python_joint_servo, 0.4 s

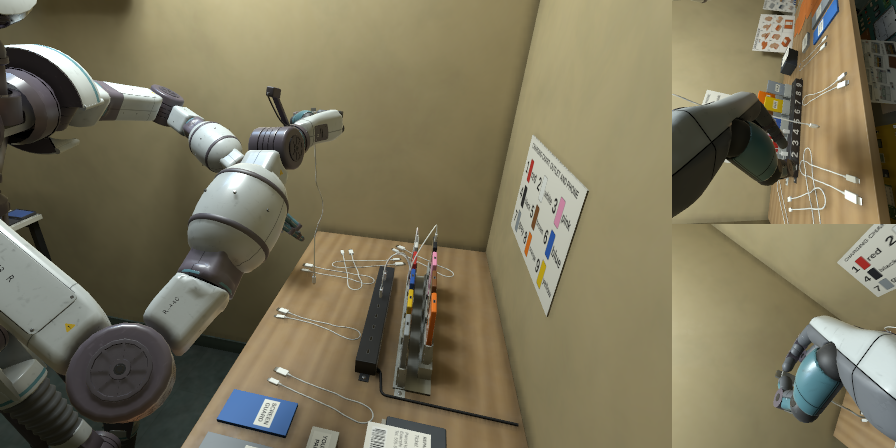R joints 64 27 -48 113 55 -31 97, 655 173 544, -15 99 0, 99 15 -1, 2, tips 24 42 133, 27 72 136, 9 56 78. L joints 63 77 -80 120 36 -12 -13, 605 287 159, 65 4 -76, -25 95 -17, 10, tips 21 -37 153, 23 -80 155, 9 -54 93. Torso joints 542. Base. Camera 611 -797 718, 9 89 -44, 100 -10 2
right.servo_j([1.113, 0.468, -0.833, 1.973, 0.956, -0.543, 1.692])
right.gripper.move(0.002)
right.move_thumb(0.024, 0.042, 0.133)
right.move_index(0.027, 0.072, 0.136)
right.move_middle(0.009, 0.056, 0.078)
left.servo_j([1.105, 1.340, -1.401, 2.089, 0.631, -0.208, -0.220])
left.gripper.move(0.010)
left.move_thumb(0.021, -0.037, 0.153)
left.move_index(0.023, -0.080, 0.155)
left.move_middle(0.009, -0.054, 0.093)
torso.move(0.542)
base.move(0.000, 0.000, 0.000)

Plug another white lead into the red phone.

right.servo_j([1.070, 0.479, -0.861, 1.959, 0.957, -0.488, 1.653])
right.gripper.move(0.000)
right.move_thumb(0.026, 0.049, 0.129)
right.move_index(0.028, 0.066, 0.133)
left.servo_j([0.941, 1.197, -1.292, 2.059, 0.431, -0.283, -0.112])
